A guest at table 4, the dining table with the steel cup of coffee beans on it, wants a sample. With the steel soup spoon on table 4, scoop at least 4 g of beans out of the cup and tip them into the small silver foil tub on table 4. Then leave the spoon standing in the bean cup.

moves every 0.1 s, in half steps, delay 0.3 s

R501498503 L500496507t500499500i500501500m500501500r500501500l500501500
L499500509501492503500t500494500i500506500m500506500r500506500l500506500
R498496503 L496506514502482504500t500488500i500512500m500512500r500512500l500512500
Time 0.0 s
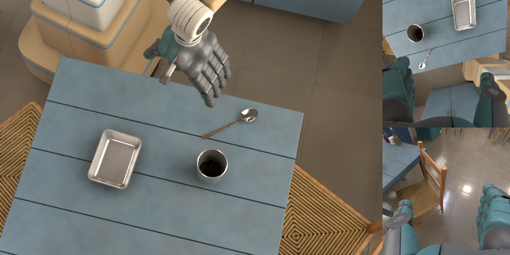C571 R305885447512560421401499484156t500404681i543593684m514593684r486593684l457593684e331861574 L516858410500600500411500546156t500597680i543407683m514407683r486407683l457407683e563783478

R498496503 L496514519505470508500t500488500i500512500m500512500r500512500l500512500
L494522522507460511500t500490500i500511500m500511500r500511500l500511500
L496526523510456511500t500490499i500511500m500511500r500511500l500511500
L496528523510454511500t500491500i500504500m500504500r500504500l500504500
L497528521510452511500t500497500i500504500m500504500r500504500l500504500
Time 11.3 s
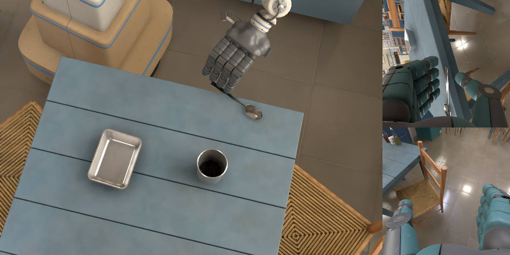C571 R305885447512560421401499484156t500404681i543593684m514593684r486593684l457593684e331861574 L548938442449559438537581545031t500532681i543475684m514475684r486475684l457475684e561837534

L491504492t500498500i500501500m500501500r500501500l500501500
L492504493t500498500
hold
L498498499
Lt500499500i500502500m500502500r500502500l500502500
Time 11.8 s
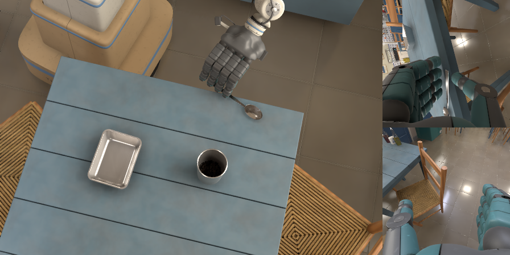C571 R305885447512560421401499484156t500404681i543593684m514593684r486593684l457593684e331861574 L545940439450559436537581546021t500526680i543479683m514479683r486479683l457479683e559840533

Lt500494500i500506500m500506500r500506500l500506500
hold
Li500506500m500506500r500506500l500506500
Lt500494500i500506500m500506500r500506500l500506500
Lt500494500i500506500m500506500r500506500l500506500
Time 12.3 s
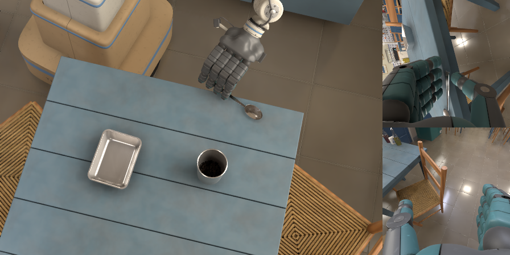C571 R305885447512560421401499484156t500404681i543593684m514593684r486593684l457593684e331861574 L545941439450559436536581546019t500525681i543480684m514480684r486480684l457480684e559840533

Li500506500m500506500r500506500l500506500
Lt500494500i500505500m500505500r500505500l500505500
Lt500495498i500502499m500502499r500502499l500502499
Lt500487494i500505497m500505497r500505497l500505497
Lt500479489i500509495m500509495r500509495l500509495
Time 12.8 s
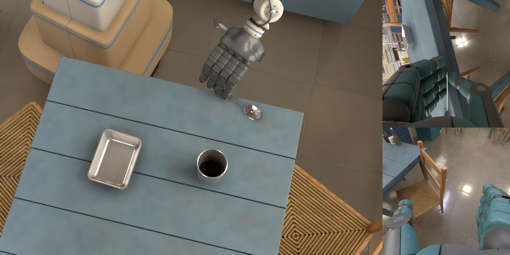C571 R305885447512560421401499484156t500404681i543593684m514593684r486593684l457593684e331861574 L545941439450559436537581546003t500517681i543489684m514489684r486489684l457489684e559840533

Lt500479489
Li500509496m500510496r500510496l500510496
hold
hold
L497476498501500503500
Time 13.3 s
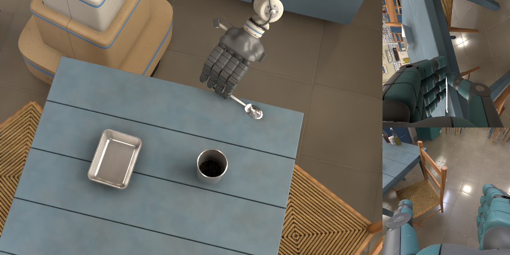C571 R305885447512560421401499484156t500404681i543593684m514593684r486593684l457593684e331861574 L545941439450559436537581546000t500513679i543491683m514491683r486491683l457491683e559840533

L491452492498498503500
L476434479490496508500
L464430467485494514500
L452430451482492515500
L446436442480492514500
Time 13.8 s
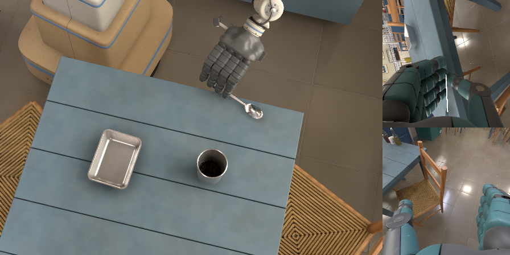C571 R305885447512560421401499484156t500404681i543593684m514593684r486593684l457593684e331861574 L544936438450558435536582545000t500513679i543491683m514491683r486491683l457491683e562837534

L440440437480492514500
L438446435482492515500
L437450434482492515500
L435454433480492514500
L433458432480492514500
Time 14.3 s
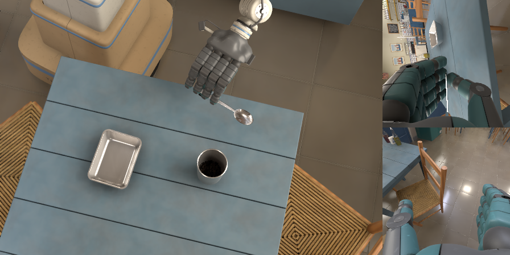C571 R305885447512560421401499484156t500404681i543593684m514593684r486593684l457593684e331861574 L531919423449541424522591534000t500513679i543491683m514491683r486491683l457491683e563835533

L434460431483490513500
L432462430482490515500
L435466433479490516500
L445476444478490517500
L457484458478490517500
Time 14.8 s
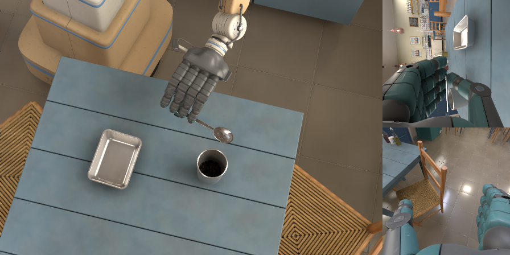C571 R305885447512560421401499484156t500404681i543593684m514593684r486593684l457593684e331861574 L514908404451521415508598520000t500513679i543491683m514491683r486491683l457491683e555846527

L474492477483492513500
L488496493488494509500
L497498501
hold
hold
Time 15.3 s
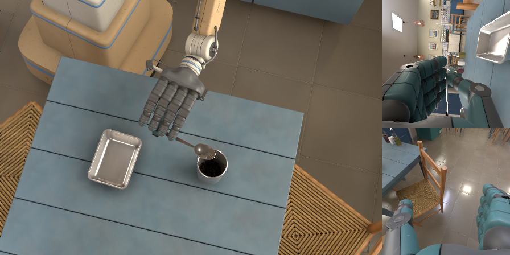C571 R305885447512560421401499484156t500404681i543593684m514593684r486593684l457593684e331861574 L500903389457497410491600500000t500513679i543491683m514491683r486491683l457491683e538860518

hold
L501488503499500506500
L501478503500500516500
L502468501505500524500
L504458500510500527500
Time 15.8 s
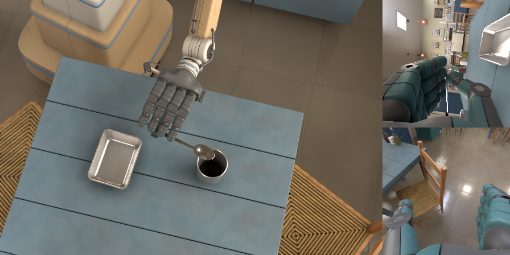C571 R305885447512560421401499484156t500404681i543593684m514593684r486593684l457593684e331861574 L500903389458494409489599499000t500513679i543491683m514491683r486491683l457491683e537861518

L510454499514500531500
L513454498515500534500t500481492
L516456496515502534500
L518456492514502536500
L521460492514500536500
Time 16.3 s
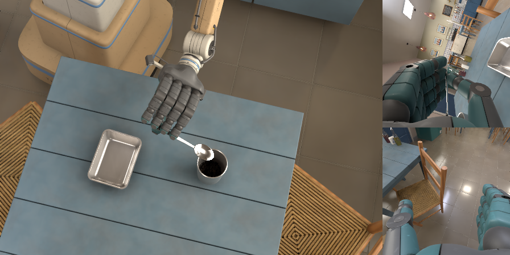C571 R305885447512560421401499484156t500404681i543593684m514593684r486593684l457593684e331861574 L502894389460492408465593507000t500513679i543491683m514491683r486491683l457491683e541858519

L524464491515500534500
L528470489515500534500
L530474488515500534500
L533480487515500534500
L536484486516500535500
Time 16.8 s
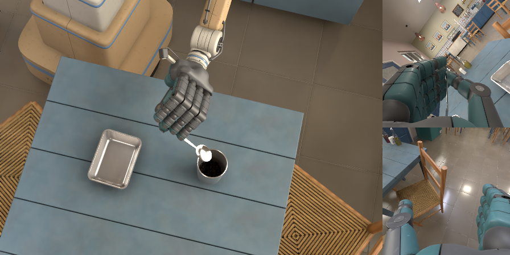C571 R305885447512560421401499484156t500404681i543593684m514593684r486593684l457593684e331861574 L508884386462493408436575520000t500513679i543491683m514491683r486491683l457491683e549852518

L539494486516498535500
L540502484515498534500
L540512484515498534500
L540524484515498534500
L536548486513498529500
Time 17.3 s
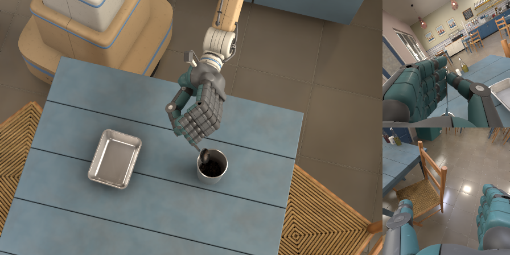C571 R305885447512560421401499484156t500404681i543593684m514593684r486593684l457593684e331861574 L518882381465495406416545529000t500513679i543491683m514491683r486491683l457491683e554846515

L528566489510500522500
L517566494506500513500
L508554498503500507500
L498534503499498497500
L491518507495498488500
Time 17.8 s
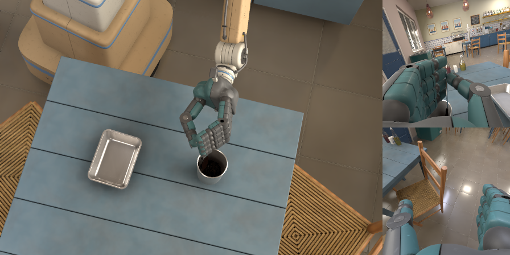C571 R305885447512560421401499484156t500404681i543593684m514593684r486593684l457593684e331861574 L527894377467497406407518532000t500513679i543491683m514491683r486491683l457491683e549849509

L488512509492500479500
L488510509490500473500
L486510508487500471500
L489512507487500471500
L491512507487500471500
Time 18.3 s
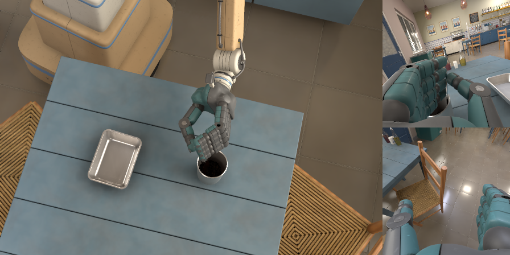C571 R305885447512560421401499484156t500404681i543593684m514593684r486593684l457593684e331861574 L526903378466496406409528531000t500513679i543491683m514491683r486491683l457491683e542855505

L491508507486500469500
L482498510484500467500t500482491m500511495r500511495l500510495
L475488515484500467500
L471488518484500467500
L472494516484500467500
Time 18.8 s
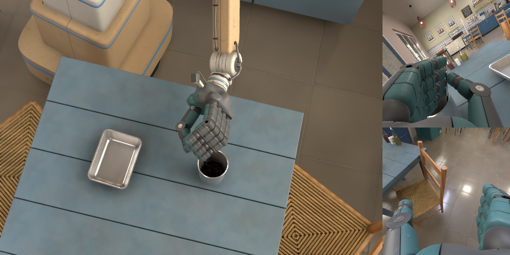C571 R305885447512560421401499484156t500404681i543593684m514593684r486593684l457593684e331861574 L523907379465494407421556526000t500513679i543491683m514491683r486491683l457491683e538858504

L470500515485500466500
L471504513484502465500
L476510513484502467500
L478510513485502470500
L477508515488500474500
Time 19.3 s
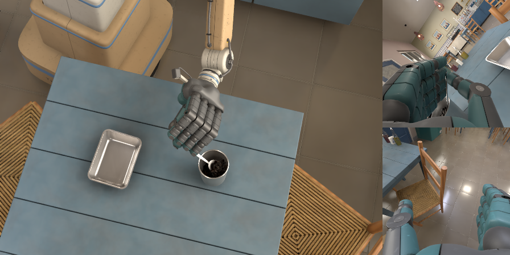C571 R305885447512560421401499484156t500404681i543593684m514593684r486593684l457593684e331861574 L515907383462492408446583515000t500513679i543491683m514491683r486491683l457491683e537860508

L473504514488500477500
L476506513490500478500
L479508511490500478500
L483510509490502478500
L486510508490500478500
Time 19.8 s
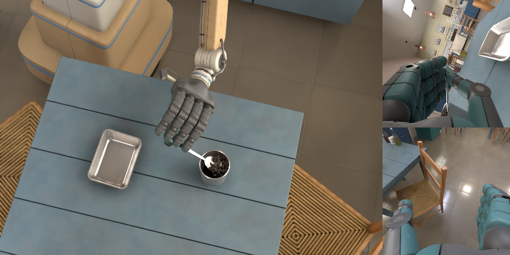C571 R305885447512560421401499484156t500404681i543593684m514593684r486593684l457593684e331861574 L509910385459491409467594506000t500513679i543491683m514491683r486491683l457491683e534862509

L491508507491500480500
L493506508491500483500
L494502506494500487500
L496502502496500491500
hold
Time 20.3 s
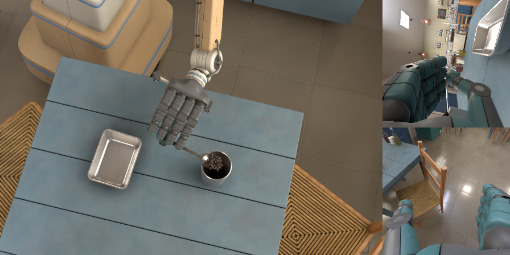C571 R305885447512560421401499484156t500404681i543593684m514593684r486593684l457593684e331861574 L505913387457491410486599497000t500513679i543491683m514491683r486491683l457491683e531863508

L499496502499500497500
hold
hold
hold
hold
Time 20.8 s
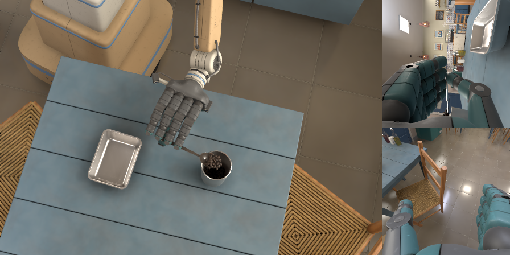C571 R305885447512560421401499484156t500404681i543593684m514593684r486593684l457593684e331861574 L505914387457492410492600495000t500513679i543491683m514491683r486491683l457491683e530864507

hold
L502492501499500497500
L504488500497500493500
L499488502497502493500
L487488506497504493500
L469490509498504496500
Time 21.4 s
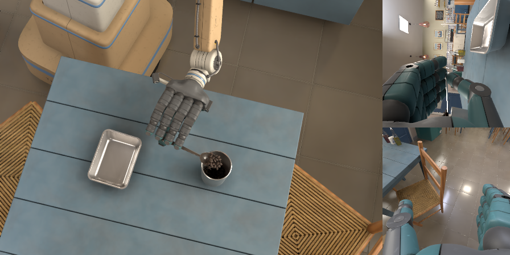C571 R305885447512560421401499484156t500404681i543593684m514593684r486593684l457593684e331861574 L505914387456492410493600495000t500513679i543491683m514491683r486491683l457491683e530863508

L454494515498504499500
L448496518500506500500t500483492l500511495
L444496520500508500500
L440496518500508500500
L439498520498508499500
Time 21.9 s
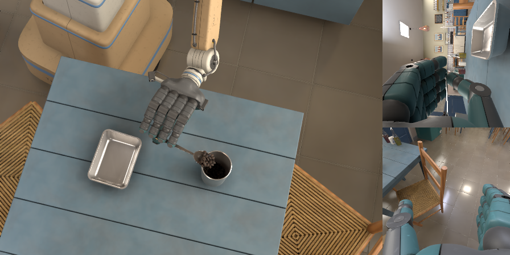C571 R305885447512560421401499484156t500404681i543593684m514593684r486593684l457593684e331861574 L498912389453492412497600493000t500513679i543491683m514491683r486491683l457491683e530864511

L437498521498508499500
L434496521500508500500
L432496520500508500500
L431498522500510500500
L429500521500510500500
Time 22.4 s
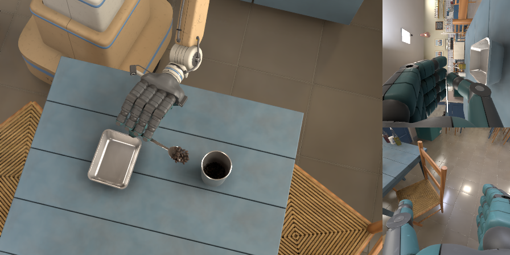C571 R305885447512560421401499484156t500404681i543593684m514593684r486593684l457593684e331861574 L483913393448492415496600492000t500513679i543491683m514491683r486491683l457491683e526867514

L428502520502510501500
L428504520501510503500
L429504521502510504500
L429508521504510505500
L430508519504510505500
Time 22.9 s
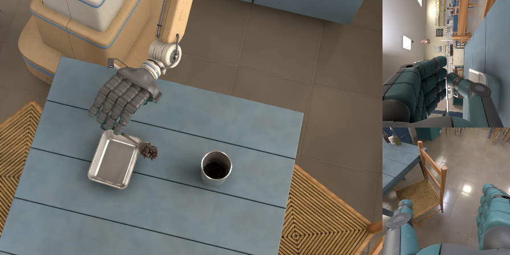C571 R305885447512560421401499484156t500404681i543593684m514593684r486593684l457593684e331861574 L464914398442492419495600494000t500513679i543491683m514491683r486491683l457491683e518871517

L438512519508508510500
L450512517512506514500
L474502512517504519500
L493488503520502526500
L508482498523502528500
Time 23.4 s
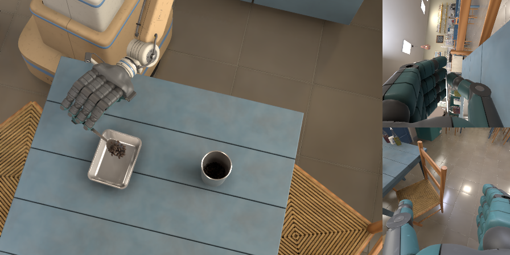C571 R305885447512560421401499484156t500404681i543593684m514593684r486593684l457593684e331861574 L444917403436491424488599498000t500513679i543491683m514491683r486491683l457491683e507874518

L512480495523502528500
L514478492523500528500
L513478489523500528500
L513476489523500528500
L519476488523498528500
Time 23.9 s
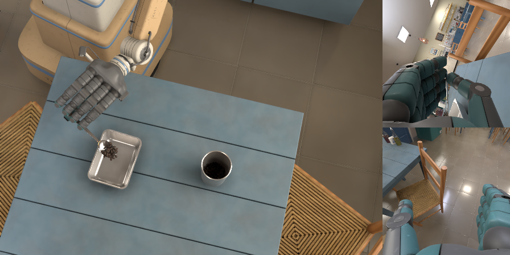C571 R305885447512560421401499484156t500404681i543593684m514593684r486593684l457593684e331861574 L442915404437491423466592517000t500513679i543491683m514491683r486491683l457491683e506874520

L522474487522498529500
L524474484522500529500
L526474480525500529500
L527474479523500528500
L529474478522498529500
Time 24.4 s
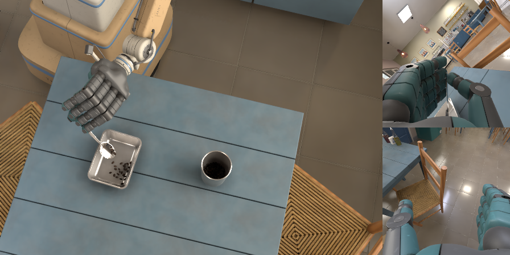C571 R305885447512560421401499484156t500404681i543593684m514593684r486593684l457593684e331861574 L446910400440492420443574536000t500513679i543491683m514491683r486491683l457491683e510874521

L530474476522498529500
L533474475523500528500
L533476475523500528500
L530480476520498526500
L527484479517498522500
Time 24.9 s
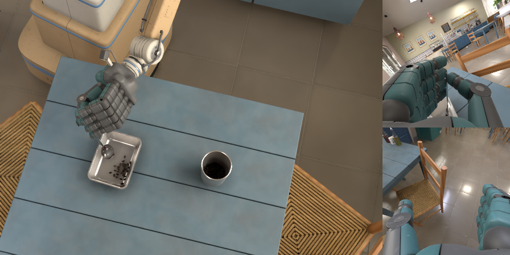C571 R305885447512560421401499484156t500404681i543593684m514593684r486593684l457593684e331861574 L454903394442495419426546549000t500513679i543491683m514491683r486491683l457491683e516871519

L524488484515500518500
L519490488511500513500
L511494493505498508500
hold
hold
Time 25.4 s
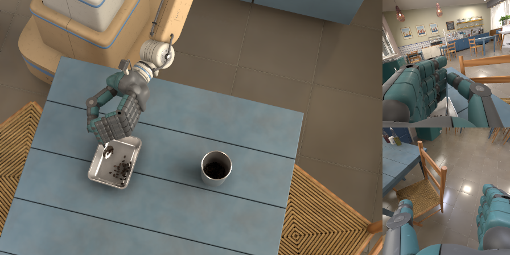C571 R305885447512560421401499484156t500404681i543593684m514593684r486593684l457593684e331861574 L462899387443498418419517556000t500513679i543491683m514491683r486491683l457491683e524868514

hold
L501496503500500500500
hold
L498486508498500496500
L495472513492498490500
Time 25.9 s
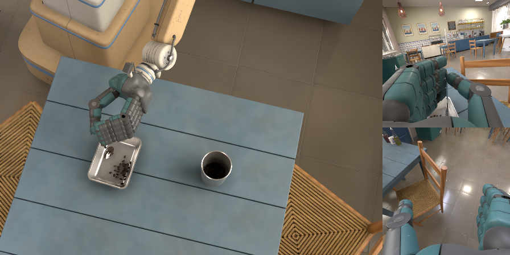C571 R305885447512560421401499484156t500404681i543593684m514593684r486593684l457593684e331861574 L463899386444497417418514555000t500513679i543491683m514491683r486491683l457491683e523868513

L494458518487498483500
L496448523481498477500
L507444523478496475500
L524446519479494473500
L548456510479492473500t500484493m500512495
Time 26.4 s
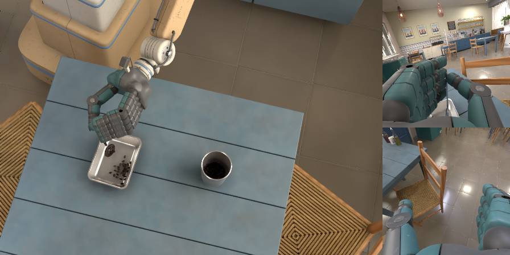C571 R305885447512560421401499484156t500404681i543593684m514593684r486593684l457593684e331861574 L462894388444497417419523554000t500513679i543491683m514491683r486491683l457491683e525868516

L572466503479488476500
L589474495483486478500
L598478488487486483500
L602486481490486489500
L601492479493486496500
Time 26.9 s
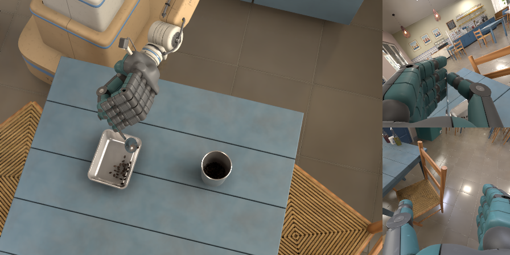C571 R305885447512560421401499484156t500404681i543593684m514593684r486593684l457593684e331861574 L472882391448495414425552542000t500513679i543491683m514491683r486491683l457491683e536862521

L600496476499486502500
L599496475502488508500
L593496476505488512500
L585498478505490515500
L566498483503492514500
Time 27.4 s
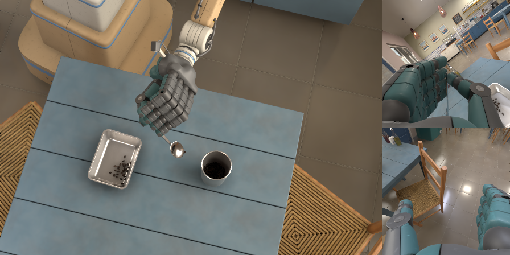C571 R305885447512560421401499484156t500404681i543593684m514593684r486593684l457593684e331861574 L498879386457494410427561531000t500513679i543491683m514491683r486491683l457491683e550850518

L548498486503492511500
L527496493
hold
hold
hold
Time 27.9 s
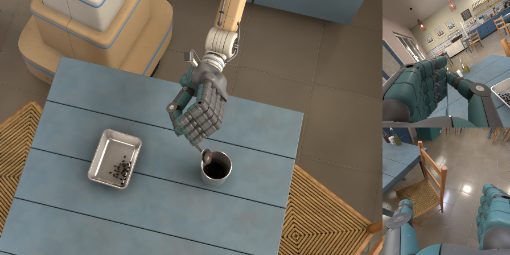C571 R305885447512560421401499484156t500404681i543593684m514593684r486593684l457593684e331861574 L519879380465494407418551528000t500513679i543491683m514491683r486491683l457491683e556844514

hold
hold
L507498500505500508500
L516502496507500516500
L524508491510500522500
